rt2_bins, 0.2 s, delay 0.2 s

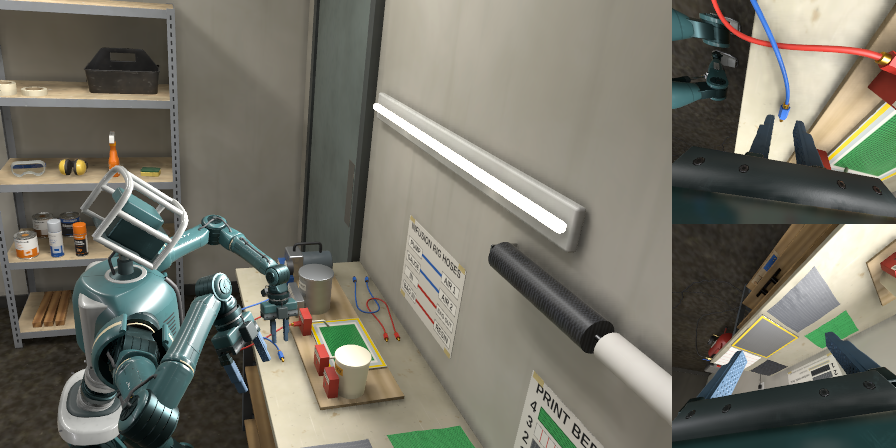R 306 -344 327, 39 -27 -88, 56 83 0, 110. L 468 147 67, 2 -24 -97, 99 11 0, 28. Base. Camera 135 -1392 1137, 28 88 -39, 96 -27 7

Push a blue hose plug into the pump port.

0 128 128 128 128 128 128 0 129 124 113 128 128 128 191 128 128 128
